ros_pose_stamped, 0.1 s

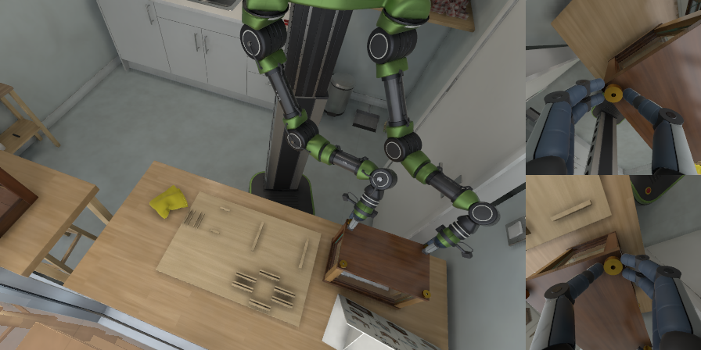R 548 147 1069, -1 0 -100, -82 58 1, 24, tips 0 -22 145, 12 19 146, -12 20 146. L 654 419 1069, -1 0 -100, 49 -87 -1, 25, tips 0 22 144, 12 -21 146, -12 -20 146. Base. Camera 973 -274 2038, -55 7 -83, 3 100 6
right_pose: {position: {x: 0.5485, y: 0.1471, z: 1.0685}, orientation: {x: 0.459, y: -0.888, z: -0.001, w: 0.005}}
right_gripper: {position: 0.0240}
right_thumb: {thumb_x: 0.0000, thumb_y: -0.0218, thumb_z: 0.1449}
right_index: {index_x: 0.0115, index_y: 0.0188, index_z: 0.1459}
right_middle: {middle_x: -0.0115, middle_y: 0.0198, middle_z: 0.1459}
left_pose: {position: {x: 0.6545, y: 0.4193, z: 1.0688}, orientation: {x: -0.967, y: -0.253, z: 0.002, w: 0.002}}
left_gripper: {position: 0.0253}
left_thumb: {thumb_x: 0.0000, thumb_y: 0.0218, thumb_z: 0.1441}
left_index: {index_x: 0.0115, index_y: -0.0208, index_z: 0.1463}
left_middle: {middle_x: -0.0115, middle_y: -0.0203, middle_z: 0.1462}
base: {forward: 0.0000, left: 0.0000, turn_left: 0.000}

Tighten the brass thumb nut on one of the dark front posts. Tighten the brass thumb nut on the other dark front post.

right_pose: {position: {x: 0.5479, y: 0.1456, z: 1.0687}, orientation: {x: 0.683, y: -0.730, z: 0.002, w: 0.002}}
right_gripper: {position: 0.0257}
right_thumb: {thumb_x: 0.0000, thumb_y: -0.0218, thumb_z: 0.1439}
right_index: {index_x: 0.0115, index_y: 0.0218, index_z: 0.1462}
right_middle: {middle_x: -0.0115, middle_y: 0.0207, middle_z: 0.1459}
left_pose: {position: {x: 0.6540, y: 0.4177, z: 1.0693}, orientation: {x: -0.861, y: -0.509, z: -0.001, w: 0.000}}
left_gripper: {position: 0.0259}
left_thumb: {thumb_x: 0.0000, thumb_y: 0.0213, thumb_z: 0.1445}
left_index: {index_x: 0.0115, index_y: -0.0206, index_z: 0.1462}
left_middle: {middle_x: -0.0115, middle_y: -0.0207, middle_z: 0.1462}
base: {forward: -0.0001, left: -0.0001, turn_left: 0.000}
